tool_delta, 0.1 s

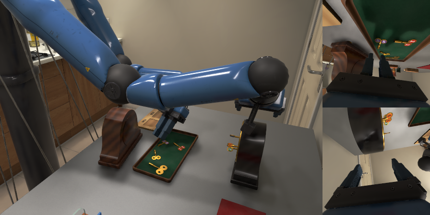R 271 287 589, 30 64 71, -92 0 39, 86. L -3 442 696, -51 70 -51, 71 0 -71, 20. Base. Camera 493, 0 44 90, 100 0 0

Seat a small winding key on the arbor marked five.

R500500500 L503500502500500500500 B500500500
